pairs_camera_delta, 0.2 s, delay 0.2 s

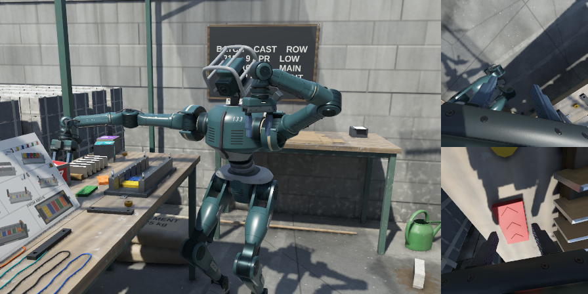R -765 88 1629, -8 99 -12, 97 6 -22, 62. L 130 -48 1169, -2 98 22, -91 7 -41, 64. Base. Camera 475, 2 -98 -21

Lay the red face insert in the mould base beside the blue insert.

R: position x=+0 y=+17 z=+4 | L: position x=+0 y=+0 z=+0 | base forward=+0 left=+0 turn_left=+0.0
